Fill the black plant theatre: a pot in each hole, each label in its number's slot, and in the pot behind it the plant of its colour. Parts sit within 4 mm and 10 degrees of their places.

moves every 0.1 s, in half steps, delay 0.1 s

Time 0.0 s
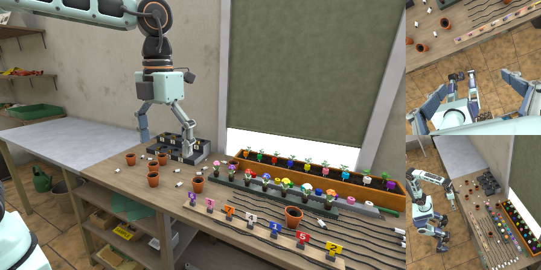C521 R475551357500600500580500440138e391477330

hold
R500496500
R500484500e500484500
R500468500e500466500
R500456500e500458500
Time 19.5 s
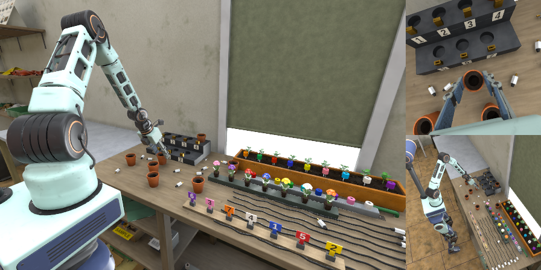C521 R444612482523588541587500451051e408476411

R512428542
R519430566
R524440585e468522516
R525452592e479534530
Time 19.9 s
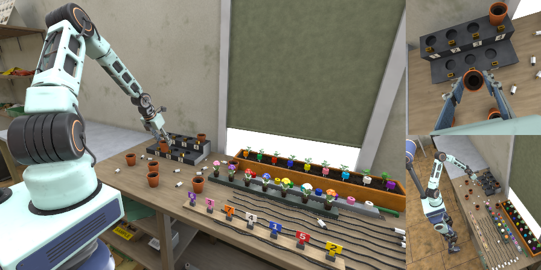C521 R448598495523589540587500450051e400476410

R527458596e495542537
R530464599e508548544
R531470600e519554546
R530474601e527562549
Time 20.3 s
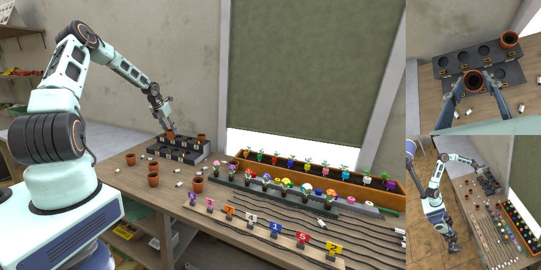C521 R454590517523589539587500450051e401487419

R530484599e533570549
R527498590e537574548
R518514568
R509528534
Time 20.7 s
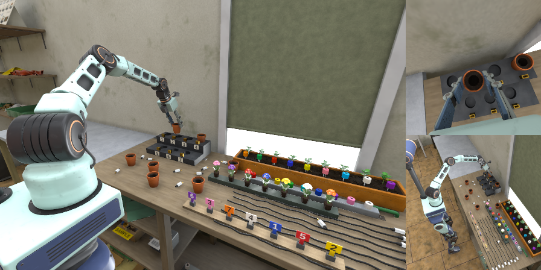C521 R459589534523589539587499450051e407500428

R503526514
R500516506
R499506501
hold
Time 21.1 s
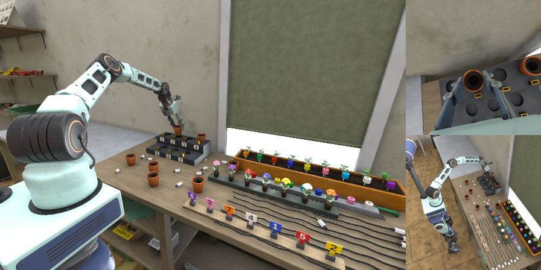C521 R460594537523588540587500451051e410507431

hold
hold
hold
R500506503
R500514506
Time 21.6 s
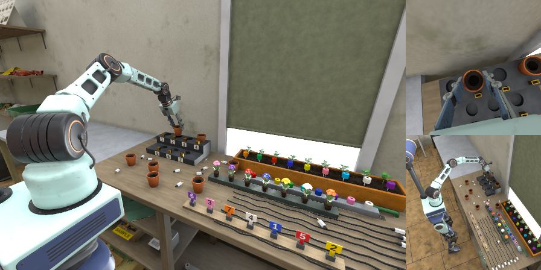C521 R460595537523588541587500451051e410507431

R500522503
R500524500
R501522499
R501516499
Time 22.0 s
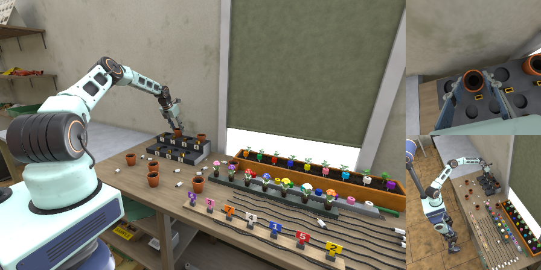C521 R460600538523588541587500451051e410510432

R500510500
R500506500
hold
hold
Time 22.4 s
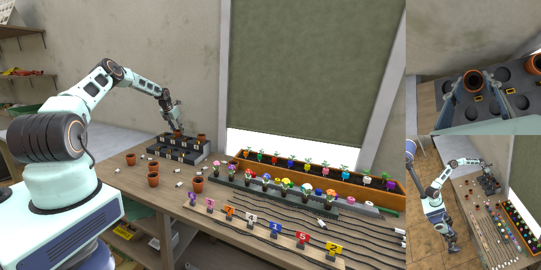C521 R460601538523588541587500451051e410511433

hold
hold
R499500499
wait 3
R500502500500500500519
hold
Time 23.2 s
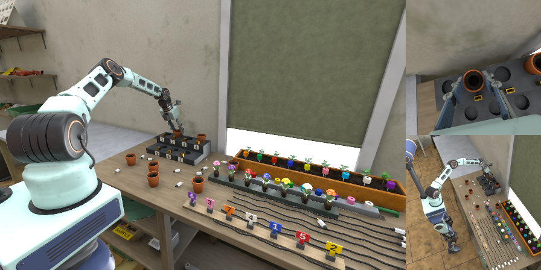C521 R460601538523588541587500451052e410510433

hold
hold
hold
hold
R500494500
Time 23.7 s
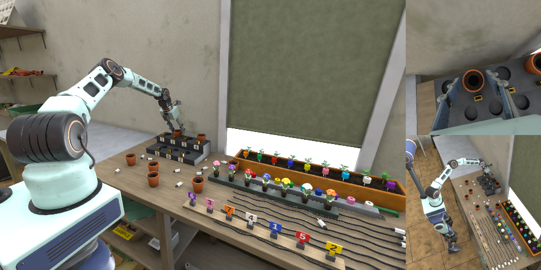C521 R460601538523588541587500451071e410510433

R500482500
R494468494
R484454485
R467456468501500499500
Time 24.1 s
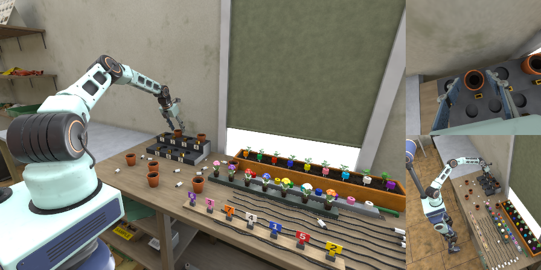C521 R458595536523588541587500451071e409505431

R446472450504500499500
R431492436506500497500
R427506429
R427514429503500497500e433458451
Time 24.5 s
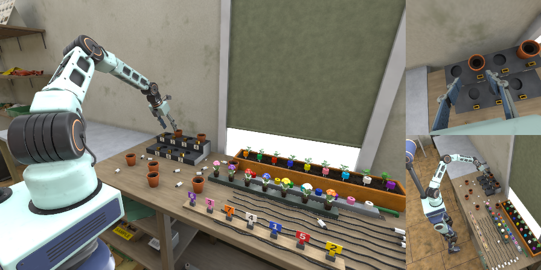C521 R444592523524586544587501451071e396490420

R426518427504502496500
R427518426504502496500
R428520427503500497500
R430520429503500497500
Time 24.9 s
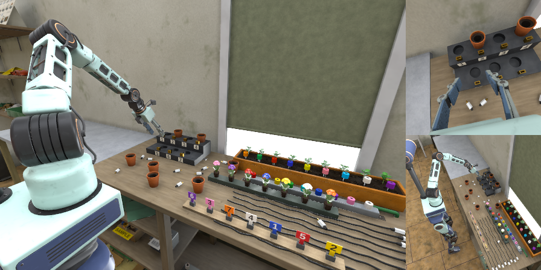C521 R428596507527583548587500451071e382483409

R426520430503500497500
R426520430503500497500
R427522429503500497500
R431524433504502499500
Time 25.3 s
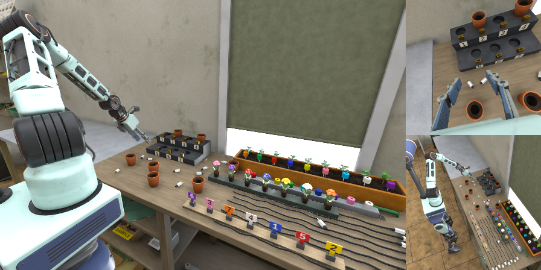C521 R414599494528581551587500451071e372481400

R436530437503502497500
R451534453
R474534475500500500500
R491528489
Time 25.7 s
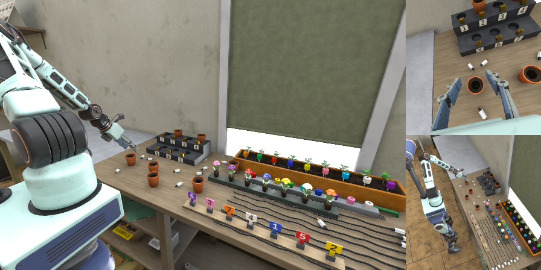C521 R401606481530580553587500451071e359484391

R499516496
R497506500
R499502501
hold
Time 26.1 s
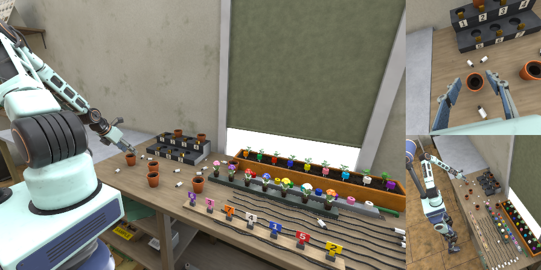C521 R401609481529580552587500451071e359485392

hold
R500512503
R500526503
R500536503
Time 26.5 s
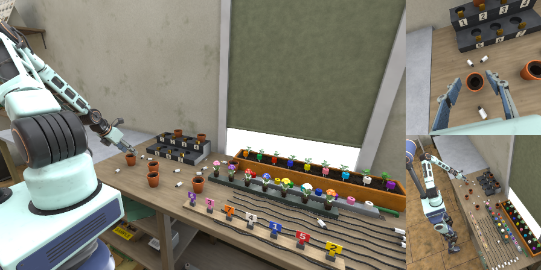C521 R401612481529580552587500451071e359486394

R500536503
R500524500
R500510500
R500502500
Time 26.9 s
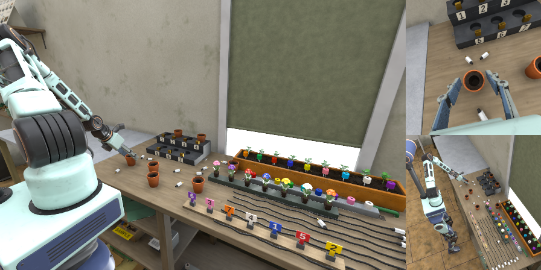C521 R401617482529580552587500451071e360489397

hold
R500500500500500500477
hold
hold
hold
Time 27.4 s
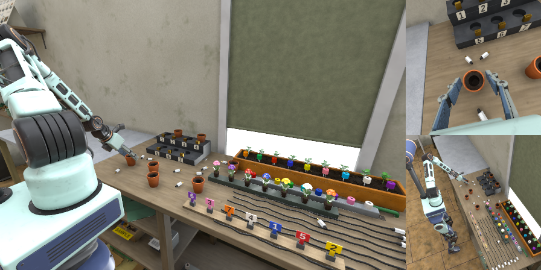C521 R401617482529580552587500451065e360489398

hold
hold
R500498500
R500488500
R503472506
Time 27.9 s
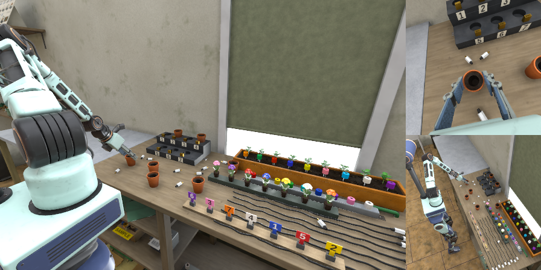C521 R401617482529580552587500451052e360489397

R513452521
R526438542
R539438566
R549448581
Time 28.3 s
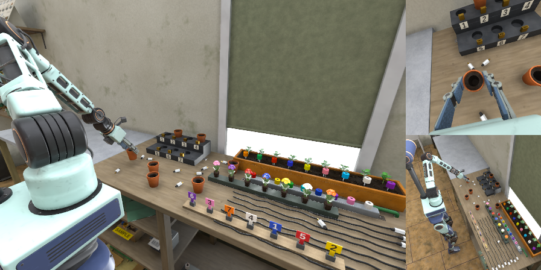C521 R405606488529580552587500451052e363485397

R555456590
R555464590
R556466594
R556468594e539528552
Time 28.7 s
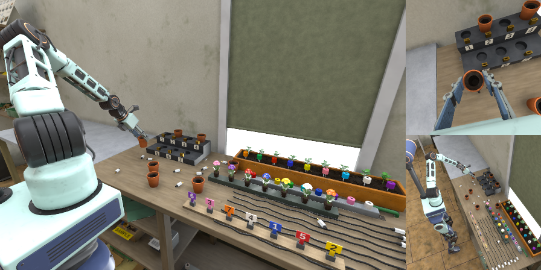C521 R417597508530580551587500451052e372488407

R555468593
R555468593
R556470591
R555476590
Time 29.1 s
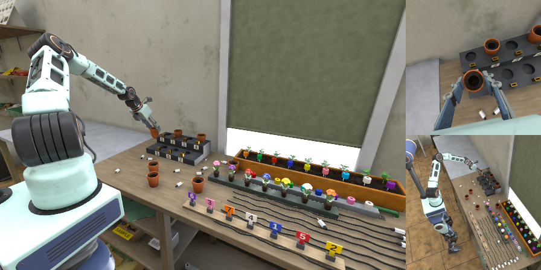C521 R428591526530581551587500450052e379494416

R552488587
R545506577
R527522549
R512530522
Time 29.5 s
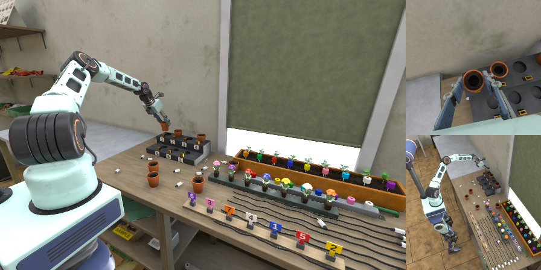C521 R440590546530581551587499450052e394509430

R502522507
R499512501503500500500
hold
R499500499
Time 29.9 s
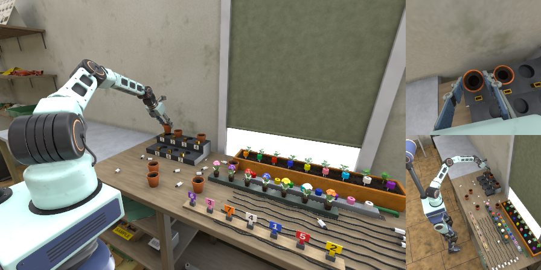C521 R441594547530580552587500451052e395512430

hold
hold
R499508501
R499516504
R500524503
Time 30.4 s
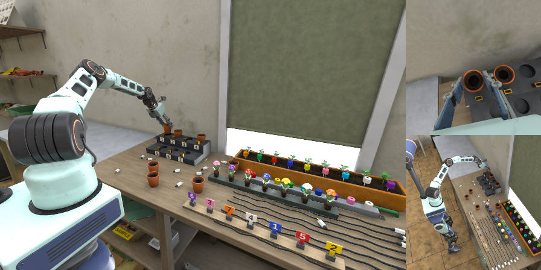C521 R441596548529580552587500451052e395513431

R501524501
R500522500
R500516500
R500510500
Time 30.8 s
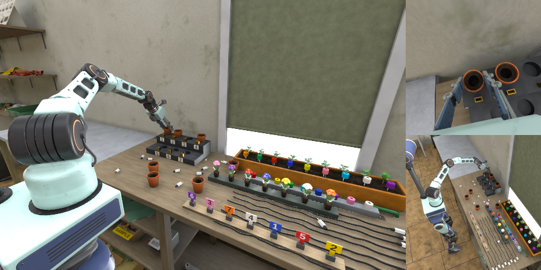C521 R441601548529580553587500451052e395516432

R500504500
hold
hold
R500502500500500500518
hold
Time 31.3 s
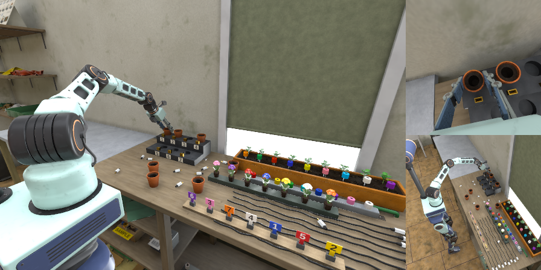C521 R441601548530580553587500451052e395516432

hold
hold
hold
hold
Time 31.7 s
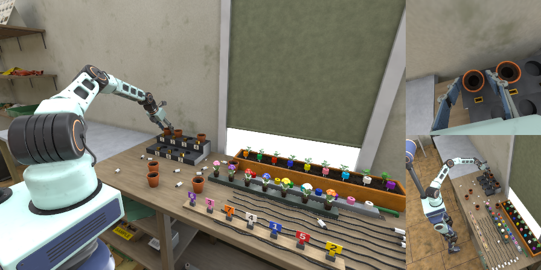C521 R441602548530580553587500451070e395516432

R500494500
R501482499
R506468494
R515452484
R534452468497500500500e503450483
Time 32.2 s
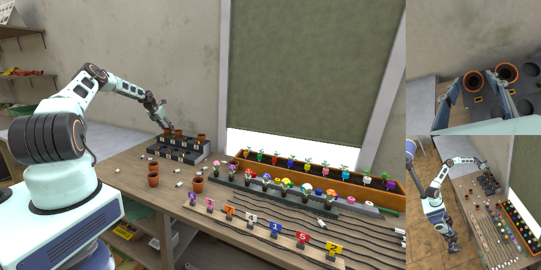C521 R442597547530580553587500451070e395511430

R556468448496500501500e515442481
R571486435496500501500
R578498428496500501500
R577506427494500503500
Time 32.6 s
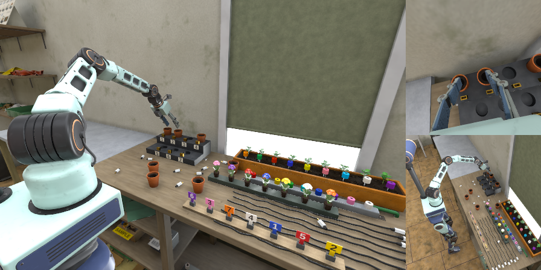C521 R455591535529581551587500451070e401497426

R577510430494500503500
R580512430494500503500
R578512428494500503500
R578512428494500503500
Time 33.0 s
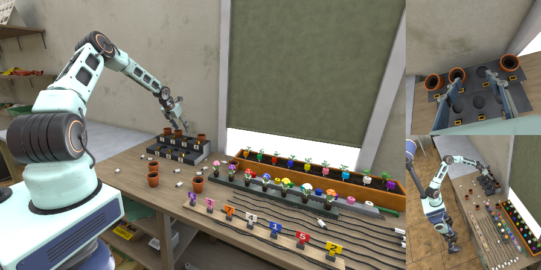C521 R472593519527583548587500451070e415487421

R577510430494500503500
R577510430494500503500e561478475
R577510430494500503500
R576512431494500503500
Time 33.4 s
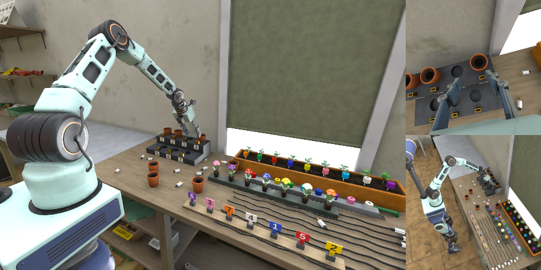C521 R489595504525586545587500451070e430482415

R578512428494502503500
R578512428494500503500
R578510428494500503500
R577512430494500503500
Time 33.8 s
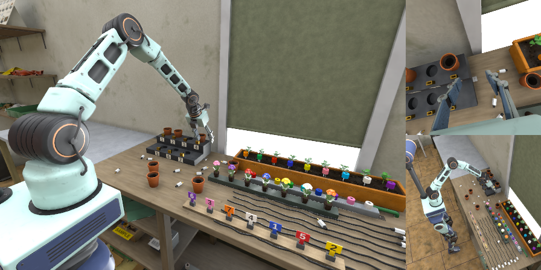C521 R506598488524588542587500451070e444480409

R577512430
R577512430497500503500e553506474
R578512428494500503500e548510477
R576516431e551514477
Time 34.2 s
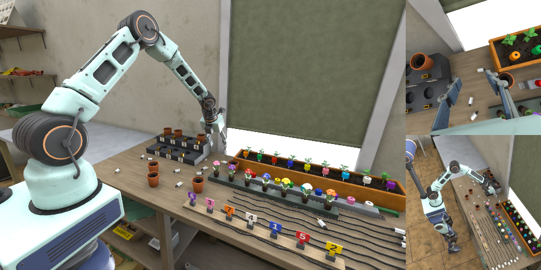C521 R523600472522590539587500451070e456481402

R569522438497500503500e551516477
R552526453
R529530473
R510526490
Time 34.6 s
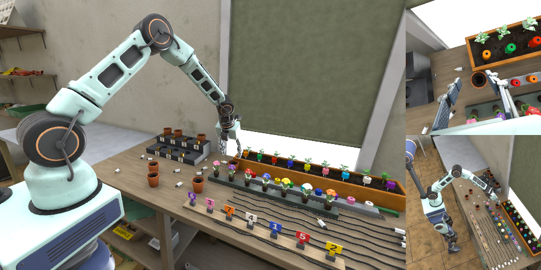C521 R535605460520591537587501451070e464484399

R503516497499502499500
hold
hold
hold
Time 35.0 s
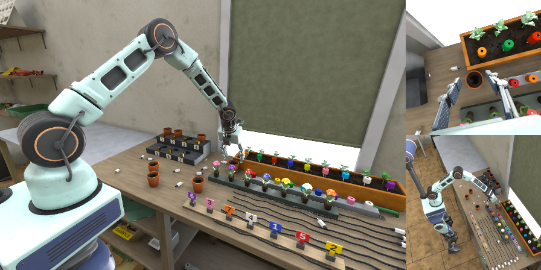C521 R537609459521591536587500451070e466486399

hold
hold
R499514501
R499528501
R501538501
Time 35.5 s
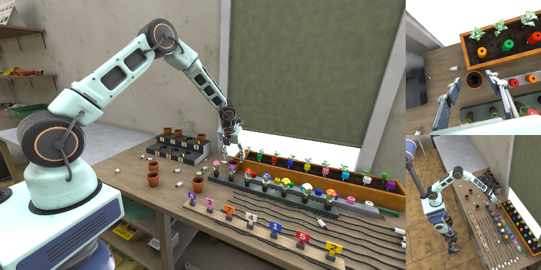C521 R536609459521591536587500451070e467486399

R500536500
R500526500
R499512501
hold
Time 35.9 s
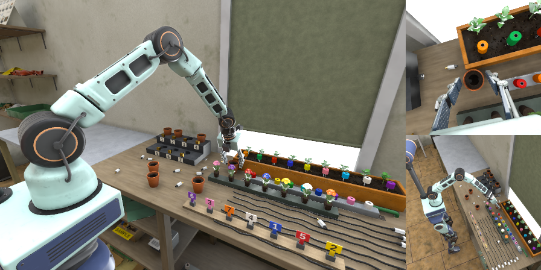C521 R536617459521591536587500451070e470490400

hold
R501500499500500500478
hold
hold
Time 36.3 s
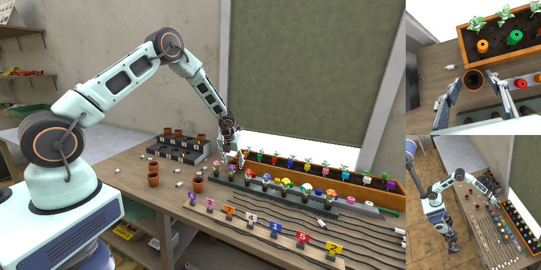C521 R536617459521591536587500451064e470491400

hold
hold
hold
R500496500500500500494
R500486500
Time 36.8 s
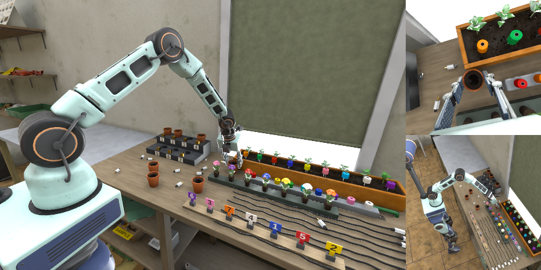C521 R536617459521591536587500451053e470490400

R497472503
R489450511
R476432524
R461424543
